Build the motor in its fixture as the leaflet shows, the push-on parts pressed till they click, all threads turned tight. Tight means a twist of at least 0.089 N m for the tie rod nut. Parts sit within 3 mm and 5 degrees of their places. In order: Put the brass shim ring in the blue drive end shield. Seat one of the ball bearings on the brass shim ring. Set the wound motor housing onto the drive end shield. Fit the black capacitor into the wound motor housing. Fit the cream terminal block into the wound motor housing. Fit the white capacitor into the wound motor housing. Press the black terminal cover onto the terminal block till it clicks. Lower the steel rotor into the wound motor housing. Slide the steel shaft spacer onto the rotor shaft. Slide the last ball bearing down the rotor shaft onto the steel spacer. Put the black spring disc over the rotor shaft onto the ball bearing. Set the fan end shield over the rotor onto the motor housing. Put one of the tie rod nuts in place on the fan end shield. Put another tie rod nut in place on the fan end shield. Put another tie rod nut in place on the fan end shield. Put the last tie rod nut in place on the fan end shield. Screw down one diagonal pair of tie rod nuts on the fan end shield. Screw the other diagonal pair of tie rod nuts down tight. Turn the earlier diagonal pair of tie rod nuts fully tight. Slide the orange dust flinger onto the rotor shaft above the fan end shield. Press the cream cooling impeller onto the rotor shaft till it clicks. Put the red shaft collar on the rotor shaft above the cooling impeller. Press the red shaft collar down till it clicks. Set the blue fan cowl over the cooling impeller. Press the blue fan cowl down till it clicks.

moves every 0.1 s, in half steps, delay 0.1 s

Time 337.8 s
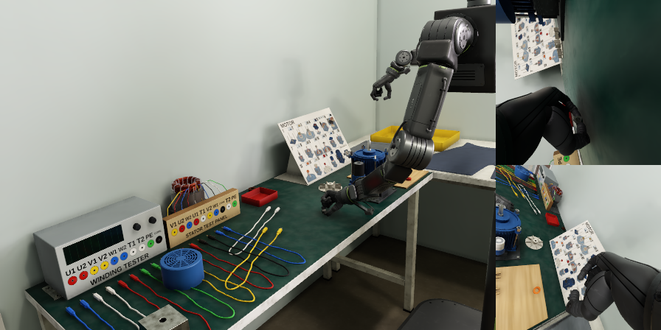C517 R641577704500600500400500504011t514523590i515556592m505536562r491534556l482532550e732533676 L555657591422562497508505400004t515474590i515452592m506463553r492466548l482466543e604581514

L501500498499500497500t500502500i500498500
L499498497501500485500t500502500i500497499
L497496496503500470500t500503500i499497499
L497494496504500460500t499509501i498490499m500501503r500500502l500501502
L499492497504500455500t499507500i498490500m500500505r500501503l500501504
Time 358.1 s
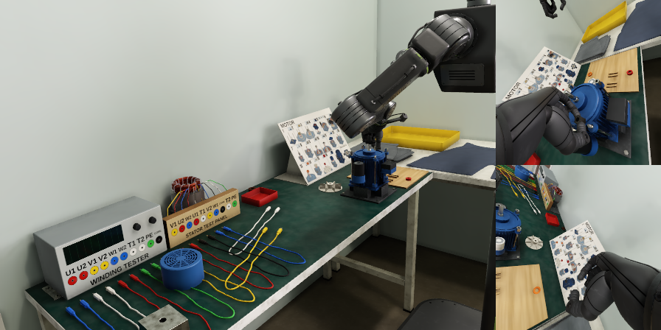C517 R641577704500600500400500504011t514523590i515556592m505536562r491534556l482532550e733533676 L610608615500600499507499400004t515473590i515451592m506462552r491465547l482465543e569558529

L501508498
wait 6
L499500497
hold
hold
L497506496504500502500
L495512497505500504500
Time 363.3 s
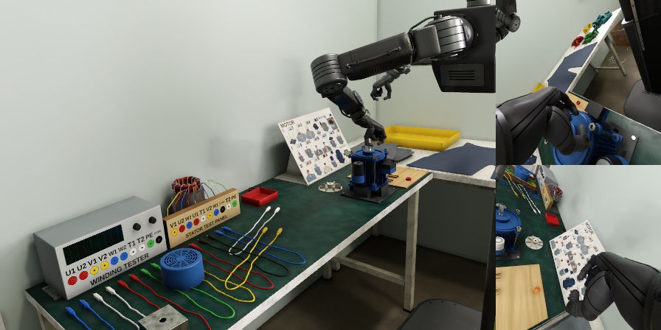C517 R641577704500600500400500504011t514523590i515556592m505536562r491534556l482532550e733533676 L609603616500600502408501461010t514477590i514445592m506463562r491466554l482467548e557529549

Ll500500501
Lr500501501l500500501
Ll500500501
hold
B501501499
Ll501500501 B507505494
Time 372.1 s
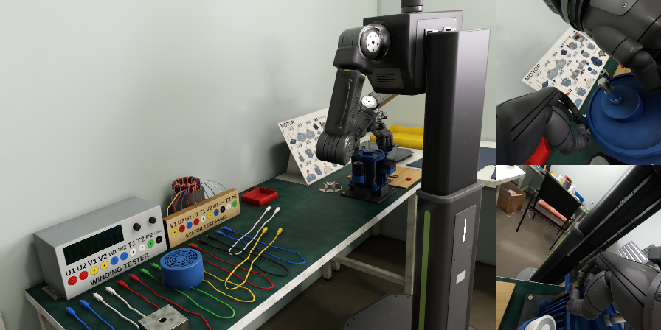C517 R625615633503599490531490406007t514525590i515553592m505536562r491534556l482532550e674544686 L591616631497600509533510406007t514475590i515447592m506463562r492467556l482467550e559582542

R501500498500548500500t500502500i500499499 L501500498502548501500t500503500i501505500e445482498
R502500501500592500500t500497500i500498499 L502500501502592501500t500501499i500502499
R501500503500624500500t500502498i501495497r500500499 L502502501500624500500t501496497i501506496m500500498r500500498l500500499
R503500504500636500500t501507496i502490495m500500498r500500497l501501498 L502500501499638497500t501490495i502510493m500500497l500500498
R503500504500638500500t502511495i503488493m501500497 L498498499499638497500t501489495i502510494r500500497
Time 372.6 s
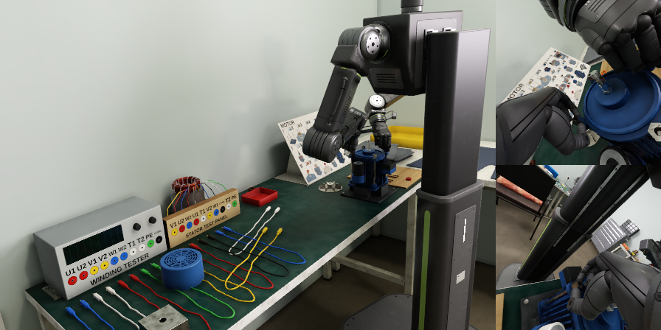C517 R625616633500600490490490401005t514526590i515551592m505536562r491534556l482532550e686543684 L591616632500599510491510401005t515474590i515451592m506463562r492467555l482467550e545577543

R505498503499634502500 L496496500499632497500t501489496i502510495m500500497l500500498
R504496500498630504500i501487493m500500497r500500498l500500498 L493494501499628497500t500490496m500500497r500500498l501500498
R506496496498626504500t503509496m500500497r500500498 L492496503499624497500r500500498
R506496496500626504500r500500498l500500498 L494496504501624498500t499489495i499509496m500500497r500500498l500500498
R504498500501630503500m500500497r500500498l500500498 L496496507501628498500
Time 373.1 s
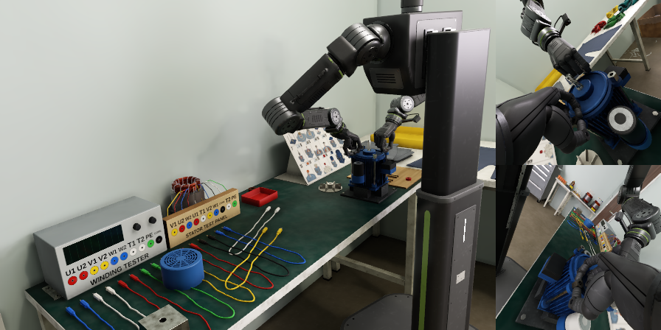C517 R625616633493600495413491452003t513528590i516549592m505536557r492534552l482533547e711544671 L592616631508600504413509451000t517471590i519454590m506463557r492467552l483467547e520558566

R504496502501616503500 L499494506500614496500t499490495m500500498r500500498l500500498
R503496504503578504500t503511495m500500498r500500498l500501498 L501494507500576496500t499491495i498510494m500500498r500500498
Lt499490495i499510494m500500498r500499498l500499498
hold
Ri502489494m500501499r500501498l500501499
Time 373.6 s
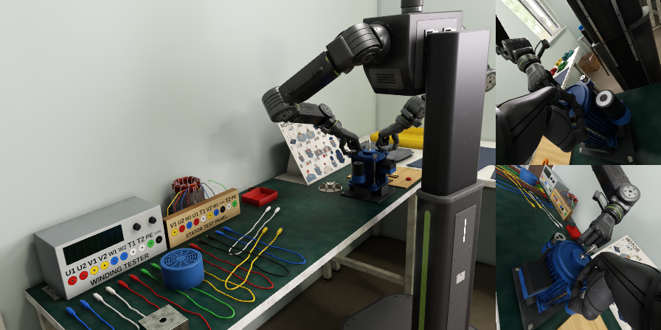C517 R625616633491600502402490518003t514527591i515548592m505536554r492534549l482534544e721554651 L592616631511599498402511517000t517468589i519456591m506463554r492467549l482466544e521553583

Lt499490495i501511493m500499499r500499499l500499499
Rt502510495i501491495r500501499 L502494510
Rt501503498i499496497r500500501
R504498500t500499500i498501500m500499501l500499501
R504498502499498502500t500498500i499501500r500499501 Lt498490494i502512492r500499499
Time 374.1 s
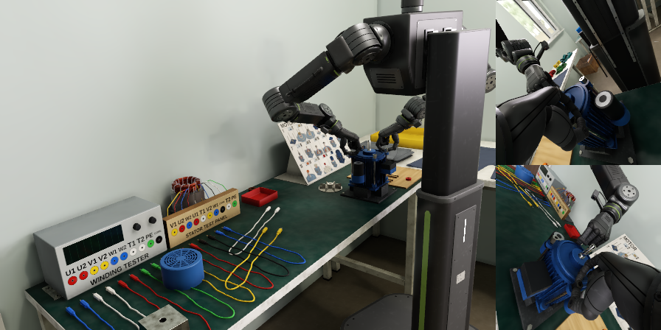C517 R625616634490599502402490520003t514527591i517548592m505537553r492535548l481535543e721554651 L592616630511599498402511518000t518467590i516456592m506462553r492465548l482465543e522553584

R504500502500494500500t500497500i499502500
R502502501500458500500t500497500i499502499
R500502500498416499500t500496500i499504499
R499500502498386499500t500499500
R497498505497378501500i500502500
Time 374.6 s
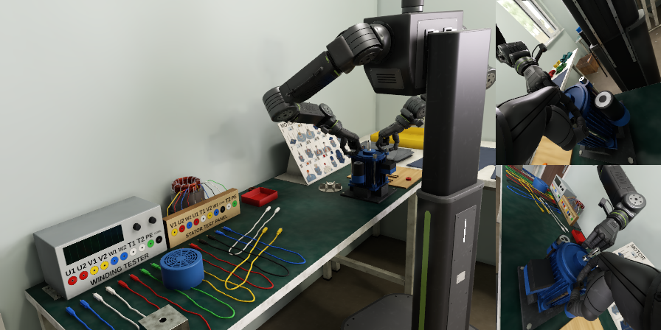C517 R625616633490600500400490499008t514523590i515552592m505536554r492534549l481534544e720551657 L592616630511599498402511518000t518466590i516457592m506462553r492465547l482465543e522553584

R498496508499378502500i500502500m500500504r500500503l501500501
R498498508499376502500i500501500m500500505l500500503e387448607 Lt498490494i502511492r499499500
R500498504497372501500m500500505r500499503l501499502e380468586
R499496502497364501500t501500500m500500504r500500502l500500501
R499496497496360500500r500500502l500500501
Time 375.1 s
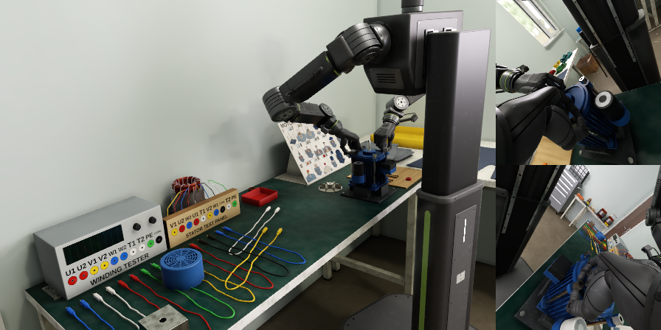C517 R625616633494600493439491421010t514523590i515555592m505536559r492533552l482534546e701540680 L592616630511599498402511518000t518466590i516457592m506462553r491464547l482465543e522553584

R500494496496356498500m500501502r500500502l500500502
R499496497496372498500e362510524
R500496500498414499500r500500502
Rm500500501l501499502
Rr500501501l500500501
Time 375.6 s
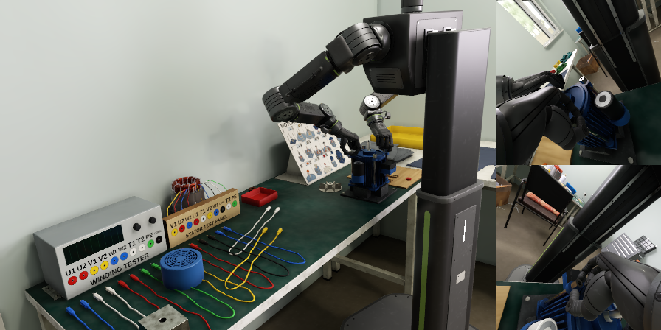C517 R624615632502599490525489404010t515523590i515555592m505537562r492533554l482533548e674542687 L592616630511599498402512518000t518465590i516457592m506462553r491464547l482465543e522553584

Rl500500501
Rl500500501
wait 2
R504500502
R505502503
hold
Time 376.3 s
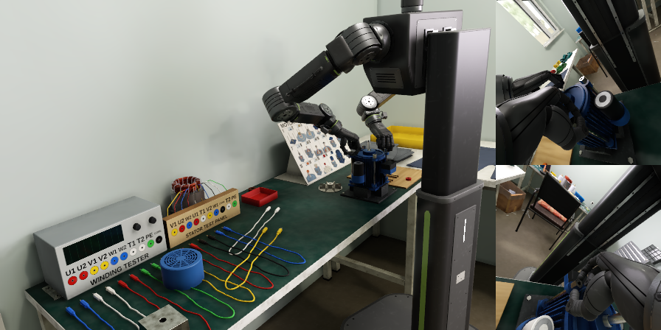C517 R625615632503599490531489406010t515523590i515555592m505537562r492534555l482533550e672542687 L592616630511599498402511518000t518465590i516457592m506462553r491464547l482465543e522553584

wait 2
Lt498490494
Lt498493496i501507494m500501502r500501501l500500501
Lt497502499i500498498m500501506r501502503l500500503
Lt496510501i498489500r501503505l501503505
Lt496512501i497488500m500501507r500501506l501502504
Lt496511501i498489499m499500505l500501502
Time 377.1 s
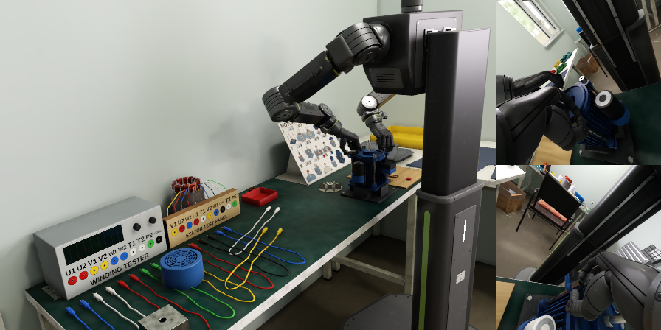C517 R625616633503599490531489406010t515523590i515555592m505537562r492534555l482533550e673542687 L592616631511599498402511518000t518468590i516453592m506463557r492466550l482466545e522553584

Li498493499l500500501
Lt500501500i500498500r500500502l500500501
L500498496i500501500
L500486496l500500501
L500472500500498500500i500502500l500500501
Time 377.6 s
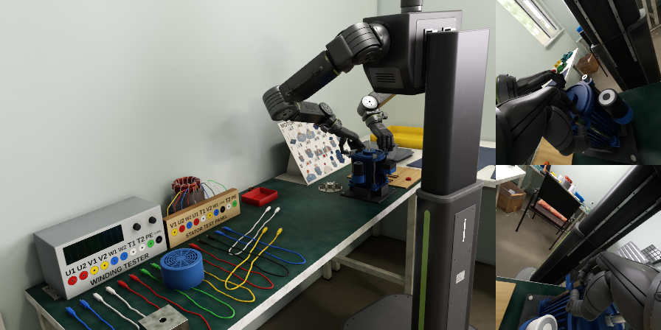C517 R625616633503599490531489406010t515523590i515555592m505537562r492534555l482533550e673542687 L592616632511599498402511518012t514478591i514442591m505463562r492466555l482467548e522553585

L500472500499486502500
L500480500499470502500l501500501
L501490498500458500500
L499494497500452500500
L499496497502450501500e483496463
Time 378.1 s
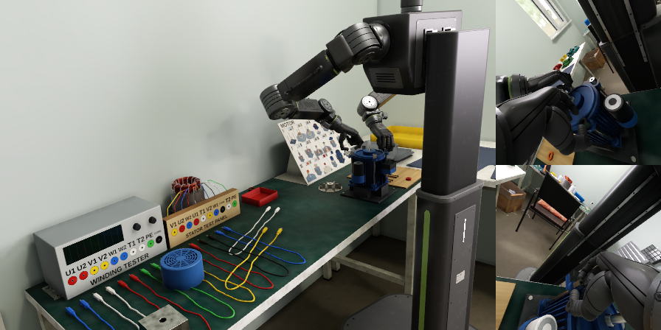C517 R625616633503599490531489406010t515523590i515555592m505537562r492534555l482533550e673542687 L592612632510599499401510504010t515477590i514444591m505463562r492466555l482467550e519551581

L500494500502450501500
L500496500502450501500
L500494500501450498500
L501496498501450498500
L501496498500450500500
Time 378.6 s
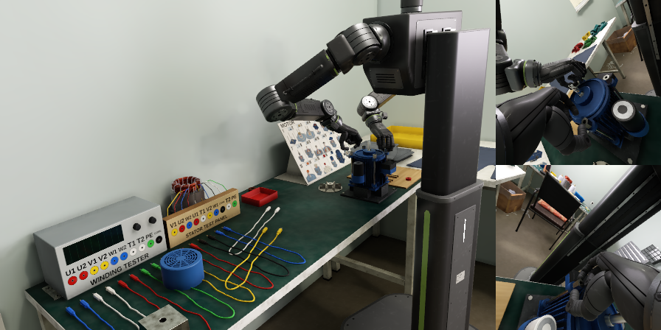C517 R625616633503599490531489406010t515523590i515555592m505537562r492534555l482533550e673542687 L591611633509600503405510472010t515477590i514444591m505463562r492466555l482467550e517551573

L503496499500450500500
L500496500502450501500
L500496500502448501500
L500496500502448501500
L500496500502448501500
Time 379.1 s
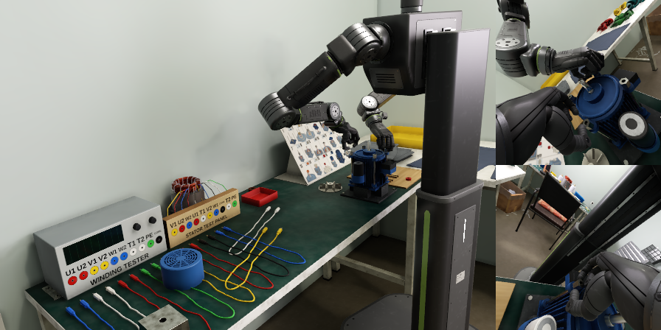C517 R625616633503599490531489406010t515523590i515555592m505537562r492534555l482533550e673542687 L591610633508599506421510440010t515477590i514444591m505463562r492466555l482467550e519556564

L500496500502450501500
L500496500500462500500
hold
hold
hold
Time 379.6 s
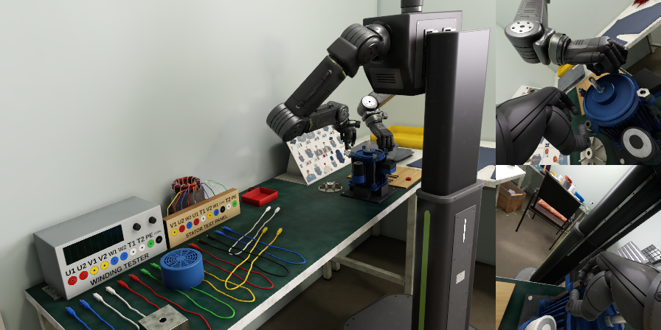C517 R625616633503599490531489406010t515523590i515555592m505537562r492534555l482533550e673542687 L591609633505599509446510416010t515477590i514444591m505463562r492466555l482467550e524563556

hold
hold
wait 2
L502506496502484501500t500499500i500501500
L501512494502468501500t500498499i500503499
L501516489502456501500t500499500i500501500
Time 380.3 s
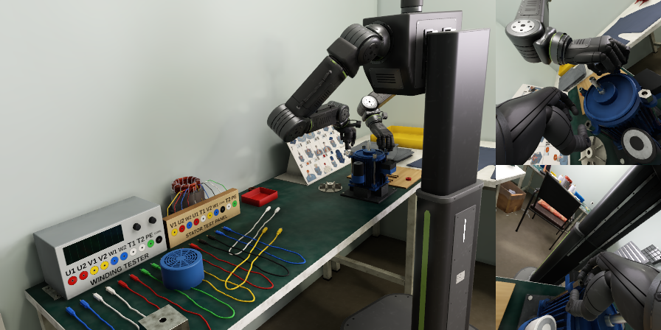C517 R625616633503599490531489406010t515523590i515555592m505537562r492534555l482533550e673542687 L591610633505599509449510415010t515477590i514444591m505463562r492466555l482467550e525564556

L501518489500454500500t500496499i501504499r500500499
L501524489500466500500t500501500i500500501r500500501
L501526494500480500500r500500501
L500520496t500502501r500500501
L501510498502496501500i500499500
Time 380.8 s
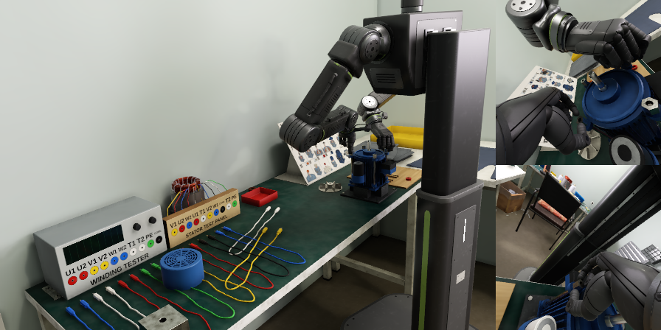C517 R625616633503599490531489406010t515523590i515555592m505537562r492534555l482533550e673542687 L591614632503599510473510404008t515475590i515446592m505463562r492466556l482467550e533571549

hold
hold
hold
hold
Rt500505500i501495500 L501500498t500495500i500505500
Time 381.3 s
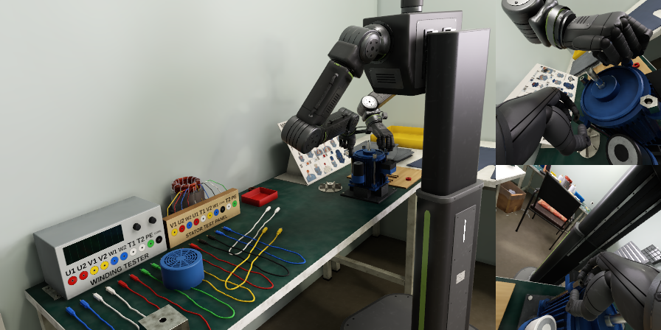C517 R625616633503599490531489406010t515523590i515555592m505537562r492534555l482533550e673542687 L591615632502599511475511404009t515476591i515445592m505463562r492466556l482467550e534572548

R499498497 L500500500500502500500
R499498497500502500500i501495500 Li500505500
Ri500500499 Li501506500
Rt500501500 L501500498500502500500t500501498i501503498r500500499
R501500498500502500500t500497500i500498499 Lt500496497i501507496m500500498r500500498l500500499
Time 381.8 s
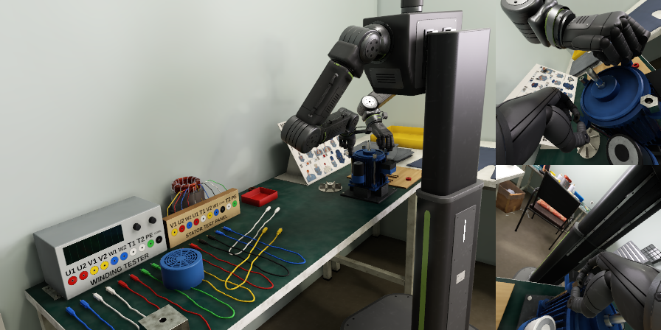C517 R625616633503599490531489405004t515528591i515552592m505537562r492534555l482533550e673542687 L591616632502599511474511404003t515472591i515450593m505463562r492466556l482467550e534571548

Rt500501498i501493497m500500499r500500499l500500499 L501500498500502500500t501491494i502510493m500500497r500500497l500500498
R501498498500510500500t501506496i502489495m500500497r500500497l501500498 L501500498500508500500i502510494
R500498500500548500500t501510495i502487494 L501500498500534500500t501489495i502512494m500500497r500500497l501500498
R501498503500592500500m500500497l501500498 L503500499500566500500l501500498
R502500505500624500500t501510496i502488494m500500497r500500498l501500498e624482478 L503500499500588500500m501500497r500500498
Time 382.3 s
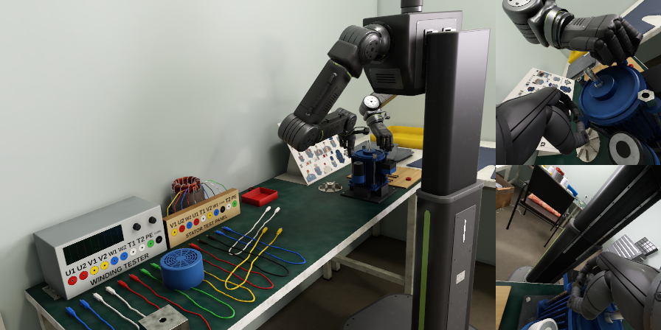C517 R625616632502599489516489402003t515528590i516550592m505537560r492534553l483533548e675542687 L591616632504599510463511408002t514472590i515450592m505463558r492466552l483467547e532570550

R502500505500636500500r500500498 L503500499500596500500r500500498l500500498
R504500506500636500500m500500497r500500498l500500498 L502498501498594499500
R503500504500630500500r500500498l500500498 L499498502498592499500t504489495m500500498r500500498l500500498
R504498502499626502500 L501498503500588500500
R504498500498622504500t499509495i502487492m500500498r500500498l500500498 L501498503500586500500
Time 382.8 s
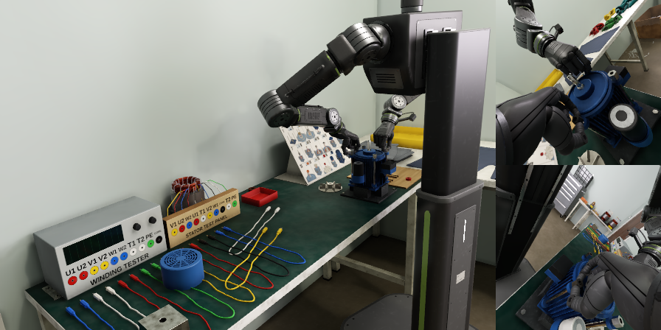C517 R625616633494600494429492430002t516529590i515550592m506537556r492534550l483533545e701539680 L592616632509599505413510452002t513472590i515451592m506463555r492467550l482467545e518554568

R504498500498624504500 L502498501500588500500i502512493m500499498r500499498l500499499
R506498501499628502500 L503498499500592500500
R506498501501618503500i498489493m500501498r500501499l500501499 L504498497499584497500
R505496503503582504500 L504498497499556497500
R503496504503544504500t503510496i497489493
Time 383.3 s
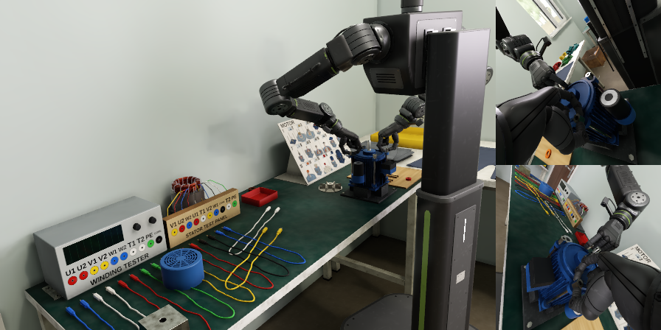C517 R625616633491600500401491508002t513528590i520549592m506537553r492534548l482533543e719550658 L592616632510600499401510511002t514472590i521452592m506462553r492466548l482466543e519548586

L502498496t503489495i497512492r499499499l500499499
Rr499501499l500501500
hold
Rt501509496i502490494 Lt503491495i499511492r500499500
Rt500504498i501496498 Lt502496498i500505497
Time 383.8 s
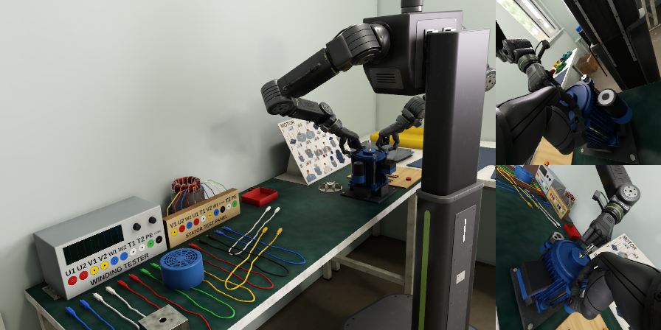C517 R625616634490599502403490520003t516528590i515549592m506538553r492535548l482534543e721553652 L592616632510599498402511518002t514472590i518451592m506462553r491465547l482465543e520548588

R502500501500498500500t500499500i500501500r501499501l500499500 Lt500501500i499500500r500501500
R503500499 L502498496500498500500t500501500i498498500r500501500
R503500499500496500500t499498500i499502500 L501500498500494500500t500502500i500498500
R501500498500466500500t499497500i499502500 L498500499502466501500t500502500i500497500e486494478
R499500497500430500500t500496500i500503499 L496502498501430503500t500504500i500496500
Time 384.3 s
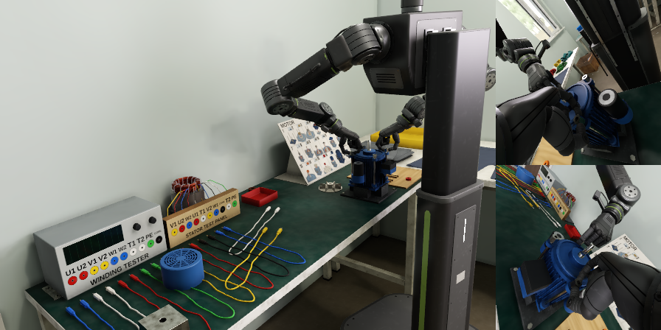C517 R626616634490599501402490518006t516527590i515552592m506538553r492534548l482534543e721553653 L592616632510599498402510516005t514474590i519450592m506462553r492465547l482465543e520548588

R499500497500400500500t500498500i500503499 L497500496502402501500t500503500i500495500m500500501r500500501l500501501
R496498498500388500500t500499500 L498500495501388498500t500501500i499496500m500501503
R496496500499384502500 L500498496502384496500i499496501r500500502
R496496503499384502500m500499503r500500502l500500501 L502496496502382496500l500500501
R498496504500382500500m500499506r499500503l501499504 L501498498504380497500i499497502
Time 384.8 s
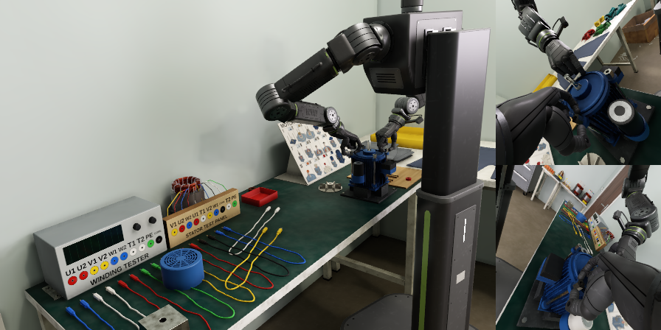C517 R625616633492600495415490448010t515524590i515555592m506538553r492534548l482534543e711543671 L592616632508600504415509448010t514477590i518446591m506463556r492466549l481466544e516550574

R501496503500382500500t499500500m500498506r499499503 L496498498504378500500r500500501l501500501
R499496497498380499500m500500505r499500505 L495498497504378502500i499498501
R499496493496380500500m500500504 L495498497504378502500
R499496493496378498500l500500501 L495500496504376502500i499501500m500500502r500500502l500500501
R501496494498382499500l500500501e372508520 L495500496504380502500t501500500i499502499m500500504e662584446
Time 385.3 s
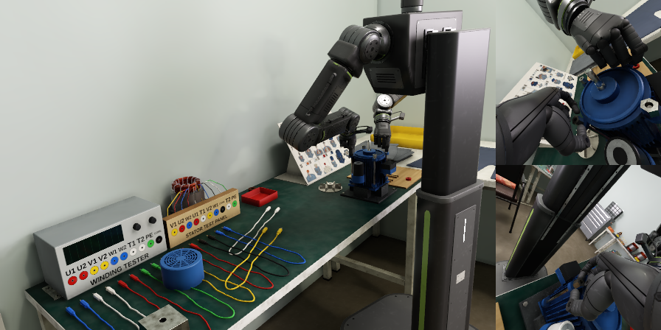C517 R625616633498600490483490402009t515524590i515555592m506536561r491534554l482533547e688538685 L592616632502599510484510402011t514477590i517443593m506463556r492466550l482466545e533571550

R500496496498410499500r500500501l500500501 L496498494501408503500i499502499m500500505l500500501
R501498498500448500500m500500501l500500501 L497498492501446503500i499501499r500500502l501502503
R501498498l500500502 L498500495m500500503
Li499500500r500500502
R501500498501498498500 L501502498499498502500r500500502l500500502
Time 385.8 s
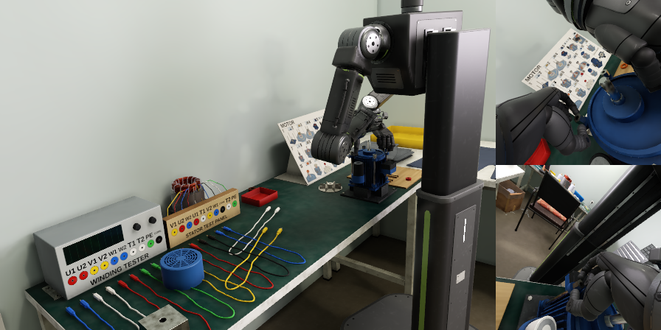C517 R625616633503599490531490405009t515524590i515555592m506536562r491534555l482533549e671539688 L591616632497599511533511406010t515476590i515445592m506463562r492466553l483468548e555582543

R501500498
hold
R499498497500500500500t500504500i500496500 Lt500496500i500504500r500500501l500500501e509502495
Rt500505500i500495500 L501498498t500495500i500505500
R500498496500502500500i500495500 L501498498500502500500i501505500e516502490
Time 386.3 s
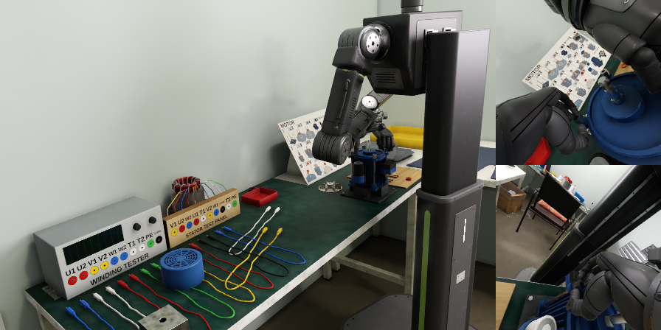C517 R625616633503599490531489406007t514526590i515553592m506536562r491534555l482533550e671539688 L591616631496599510533511406007t515475590i515447592m506463562r492466555l482468550e556582543

Ri500499500 L501498498e517502488
R500500496500502500500t500498500 L501498498500502500500t500503500i500501499e518502486
R499500497500502500500t500501499i501496498m500500499 L502500496500502500500t501498498i501505497m500500499r500500499l500499499e518502486
Rt501505497i502491496m500500497r500500497l501500498 Lt501493496i502510495m500500497r500500497l501500498e517502488
R501498498500502500500t501510495i502488494 L502500496500502500500i502509495e517502488
